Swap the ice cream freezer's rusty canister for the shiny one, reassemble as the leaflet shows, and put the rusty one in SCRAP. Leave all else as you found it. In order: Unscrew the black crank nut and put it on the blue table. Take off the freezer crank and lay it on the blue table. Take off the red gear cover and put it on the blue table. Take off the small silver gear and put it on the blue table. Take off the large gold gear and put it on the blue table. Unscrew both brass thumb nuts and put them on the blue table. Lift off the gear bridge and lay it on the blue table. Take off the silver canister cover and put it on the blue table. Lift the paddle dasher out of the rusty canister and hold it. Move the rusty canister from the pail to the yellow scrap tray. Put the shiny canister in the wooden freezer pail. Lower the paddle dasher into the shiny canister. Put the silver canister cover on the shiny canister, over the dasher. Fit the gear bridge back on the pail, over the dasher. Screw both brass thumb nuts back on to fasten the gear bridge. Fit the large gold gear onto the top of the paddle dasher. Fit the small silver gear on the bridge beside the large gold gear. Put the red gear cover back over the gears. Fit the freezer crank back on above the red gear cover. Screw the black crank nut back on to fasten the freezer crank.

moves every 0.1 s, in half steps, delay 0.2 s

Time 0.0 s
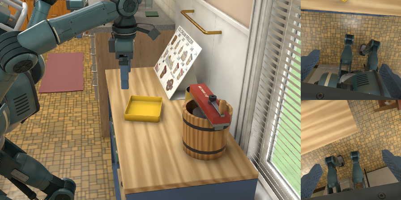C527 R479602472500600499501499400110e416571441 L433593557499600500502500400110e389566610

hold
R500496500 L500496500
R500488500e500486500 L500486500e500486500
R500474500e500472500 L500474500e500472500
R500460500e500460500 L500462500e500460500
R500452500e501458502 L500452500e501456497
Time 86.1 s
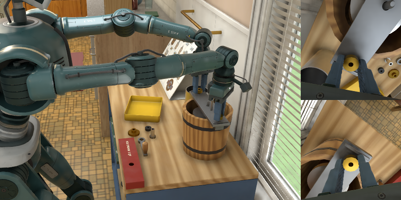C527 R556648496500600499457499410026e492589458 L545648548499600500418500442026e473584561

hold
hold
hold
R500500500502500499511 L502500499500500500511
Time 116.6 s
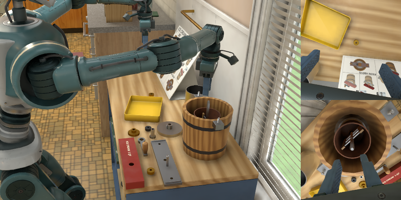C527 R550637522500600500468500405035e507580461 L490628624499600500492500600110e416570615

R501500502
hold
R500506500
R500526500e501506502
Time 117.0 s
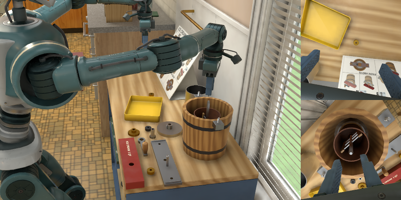C527 R551636521501600500469500405035e507579460 L490628624499600500492500600110e416570615

R500550500e502514503
R500566500499500503500
R500568500
R500558500500500500500
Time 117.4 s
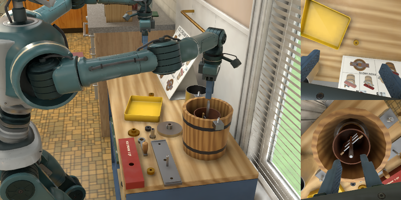C527 R551641521501600500469500405035e507581461 L490628624499600500492500600110e416570615

R500542500
R500524500
hold
hold
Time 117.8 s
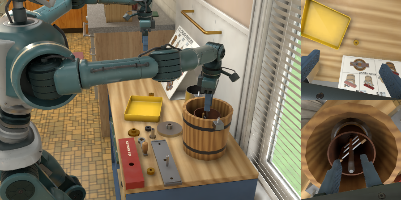C527 R551653521500600499469499405035e507587462 L490628624499600500492500600110e416570615

R500500500500500500465
hold
hold
hold
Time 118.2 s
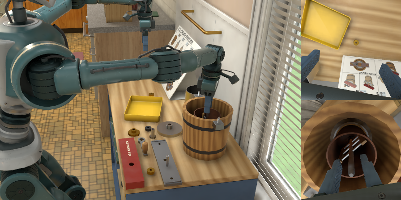C527 R551654521500600499469499405031e507587462 L490628624499600500492500600110e416570615

hold
hold
hold
hold
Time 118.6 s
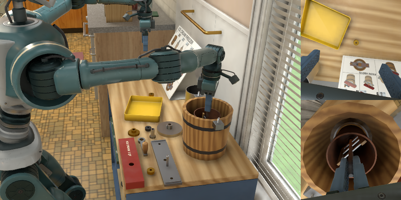C527 R552654521500600499469499405010e507587462 L490628624499600500492500600110e416570615

R500478500
R500454500
R500426500
R500408500
R500396500
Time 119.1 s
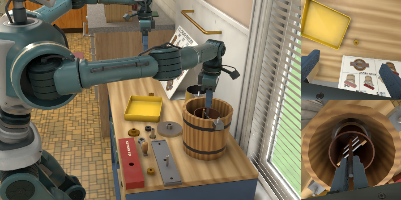C527 R552648521500600499469499405009e507585462 L490628624499600500492500600110e416570615

R500396500
R500396500
R498396501
R482402501
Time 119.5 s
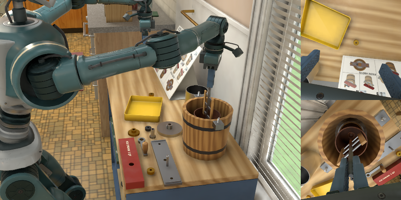C527 R551627521500600499469499405009e506576462 L490628624499600500492500600110e416570615

R463408501
R445416498
R433422498
R426424497e485452471
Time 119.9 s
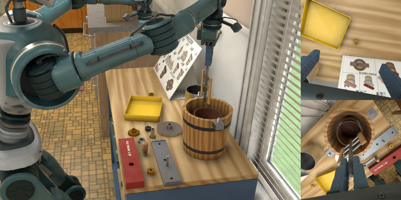C527 R546607521500600499469499405009e503567462 L490628624499600500492500600110e416570615

R429426498e483454475
R436436498e485462486
R451450499
R471472498
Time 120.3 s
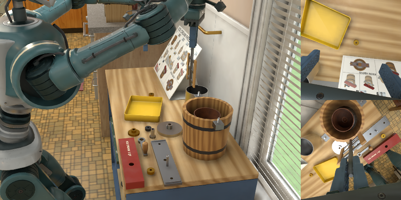C527 R532591521500600499469500405009e500557456 L490628624499600500492500600110e416570615

hold
hold
hold
hold
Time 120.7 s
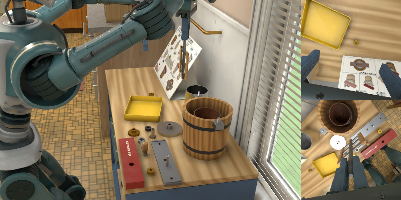C527 R526586521500600499469499405009e499554455 L490628624499600500492500600110e416570615

B500500499
B500500493
B500500480
B500500465
B500500452
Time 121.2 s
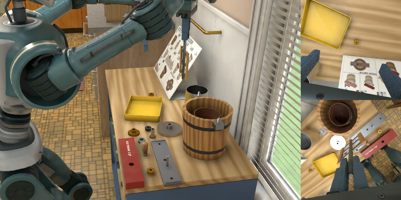C527 R527586520500600499468499405009e498554454 L491628624499600500493500600110e417570615

B500500442
B500500433
B500500427
B500500424
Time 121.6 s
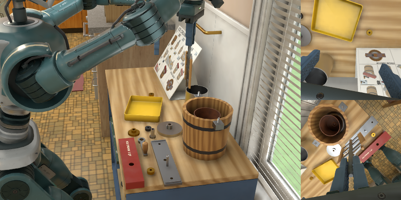C527 R529586503500600499456499410009e493554441 L507628610499600500506500600110e432570611

B500500424
B500500427
B500500433
B500500442
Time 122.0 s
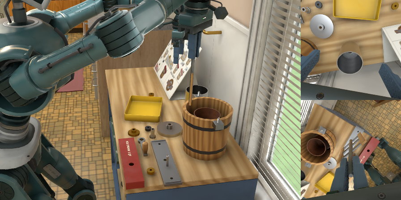C527 R528586473500600499438499422009e479554421 L529628582499600500528500596110e457570600

B500500453
B500500466
B500500480
hold
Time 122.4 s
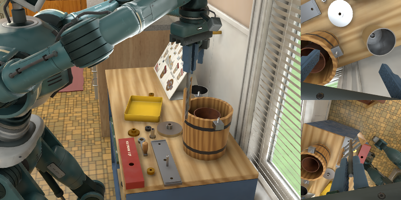C527 R522586450500600500425500434009e465554407 L543628558499600500544500590110e475570587

hold
hold
hold
hold
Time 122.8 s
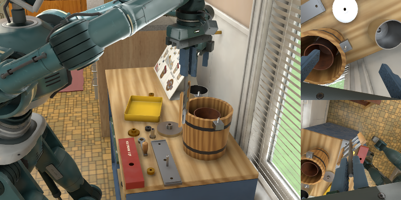C527 R520586446500600499423499437009e462554405 L545628552499600500547500588110e478570584

L504508484500514500500
L507518468500528500500
L508524458500534500500
L509522460500534500500
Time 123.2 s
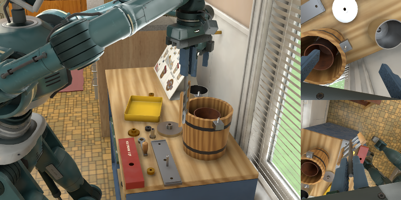C527 R520586446500600499423499437009e462554405 L545629552499600500550500587110e478571584

L509522460500536500500
L509522460500536500500
L510524457500536500500
L509522460500534500500
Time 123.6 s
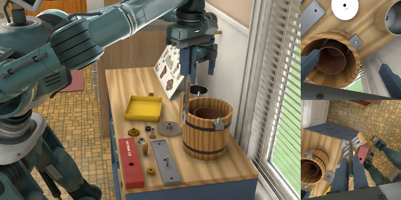C527 R520586446500600499423499437009e462554405 L547633543499600500570500571110e482573578

L509522460500534500500
L509522460499534498500
L508524458499536498500
L508522458500534500500
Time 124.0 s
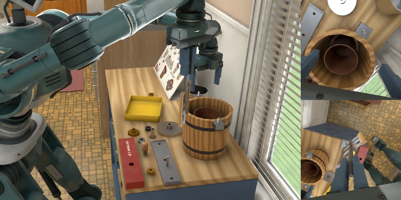C527 R520586446500600499423499437009e462554405 L548638534499600501586501551110e485577571

L509522460500534500500
L508520463500530500500
L506512478500520500500
hold
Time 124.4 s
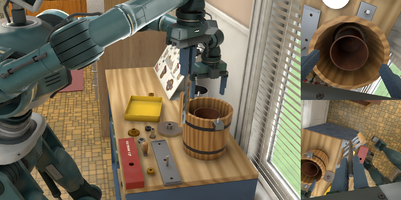C527 R520586446500600499423499437009e462554405 L550643526499600500596501528110e487580564

hold
hold
hold
L500530500
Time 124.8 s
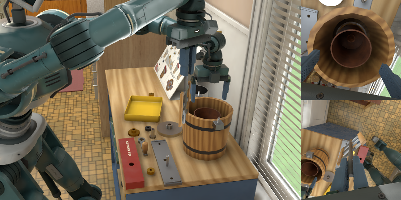C527 R520586446500600499423499437009e462554405 L551644523499600501598501519110e488582561

L500560500
L500582500
L502580499
L501568497499500498500
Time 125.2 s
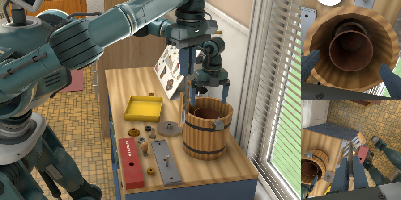C527 R520586446500600499423499437009e462554405 L551651523499600501598501519110e488585561

L500550500
L500528500
hold
hold
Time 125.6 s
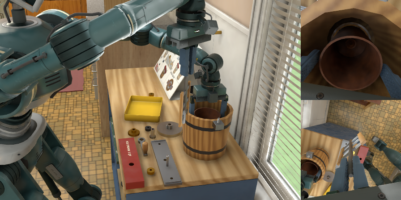C527 R520586446500600499423499437009e462554405 L551665523499600500598501519110e489592559

L500498500500500500460
L500500500500500500460
L500500500500500500460
L500500500500500500460
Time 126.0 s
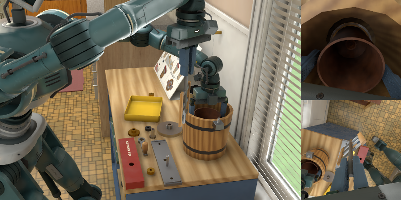C527 R520586446500600499423499437009e462554405 L551666523499600500598500519107e489593559

L500500500500500500490
L500500500500500500490
L500500500500500500490
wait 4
L500476500
L500448500
L500414500
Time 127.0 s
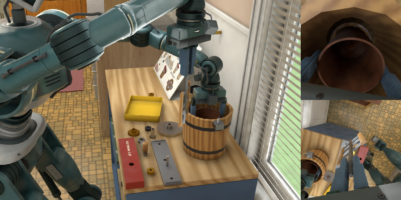C527 R520586446500600499423499437009e462554405 L551666523499600500598500519100e489593559

L500394500e495440508
L500382500
L500382500
L498384501
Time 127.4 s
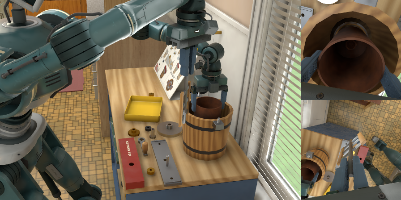C527 R520586446500600499423499437009e462554405 L551651523499600500598501519100e488585561

L496386505
L473408530
L450436557502500499500
L433464579
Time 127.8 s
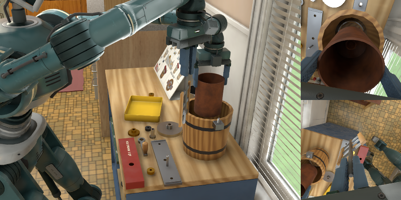C527 R520586446500600499423499437009e462554405 L551627523499600500598501519100e486573561

L425482586
L424498587e440490607
L424508587
L426526583
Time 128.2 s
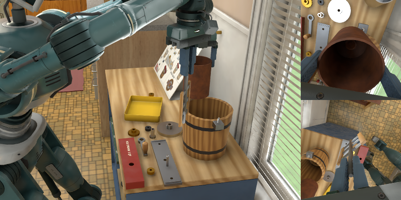C527 R520586446500600499423499437009e462554405 L538617538500600501598500519100e478567581

L430544581
L432556577
L435558575501498502500
L435558575
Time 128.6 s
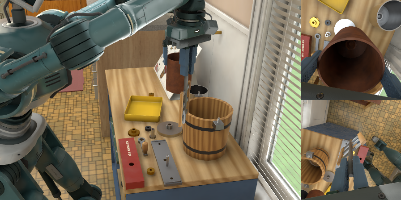C527 R520586446500600499423499437009e462554405 L523622555500600501598500519100e465569601

L434558574
L434560574
L436560573
L437558574
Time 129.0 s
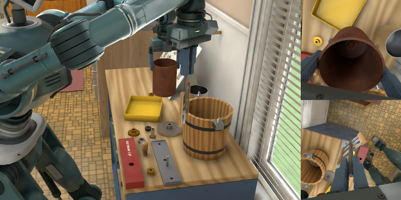C527 R520586446500600499423499437009e462554405 L510635571500600501598500520100e450578616

L438558572
L442566567
L451572555
L471578533
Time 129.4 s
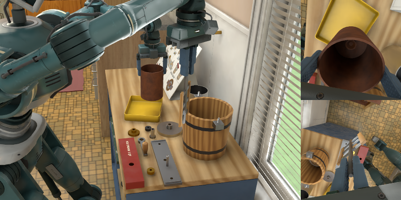C527 R520586446500600499423499437009e462554405 L497648587500600501598500520100e433588624

L486578515
L498562504
L500540500
L502518499
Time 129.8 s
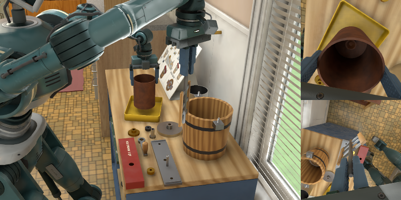C527 R520586446500600499423499437009e462554405 L490664595500600501598500520100e425592626

hold
hold
hold
L499500498500498500510
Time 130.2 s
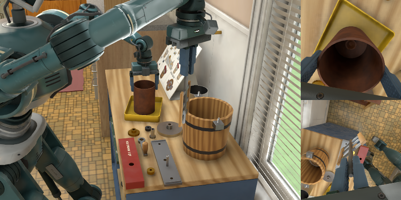C527 R520586446500600499423499437009e462554405 L490670595499600501598501520100e427592626

hold
hold
hold
L498486501
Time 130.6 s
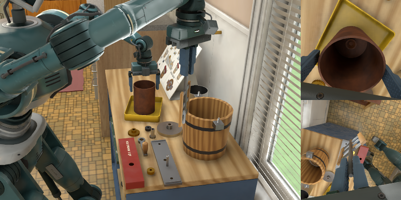C527 R520586446500600499423499437009e462554405 L490670594499600501598500521110e427592626

L498458501
L520442498
L553448492500502500500
L583466488
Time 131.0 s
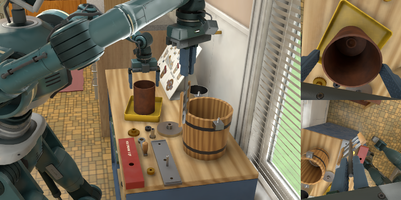C527 R520586446500600499423499437009e462554405 L490664594499600501598500521110e425592626

L596482485e592470471
L599492483
L602492484
L600496485499502498500
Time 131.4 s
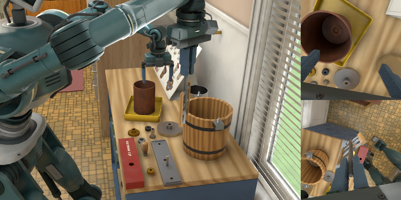C527 R520586446500600499423499437009e462554405 L507658592499600501598501520110e439588622

L600496485
L600494485
L599494483
L591494485e574502428
